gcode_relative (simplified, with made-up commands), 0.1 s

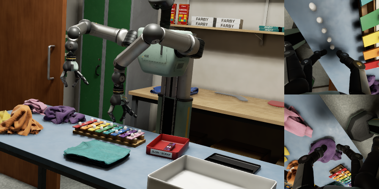R 449 -383 985, 0 0 -100, -90 43 0, 24, tips 0 -22 145, 23 102 129, 0 20 147, -23 102 129. L 401 3 852, -5 1 -100, 96 -26 -5, 25, tips 0 22 145, 23 -101 130, 0 -20 147, -23 -101 131. Base. Camera 1764 1395 1380, -73 -66 -19, -68 73 8

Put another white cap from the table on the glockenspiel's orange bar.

T2 G91 G1 X0.0 Y0.0 Z0.0 A0.0 B0.0 C0.0 S24.8
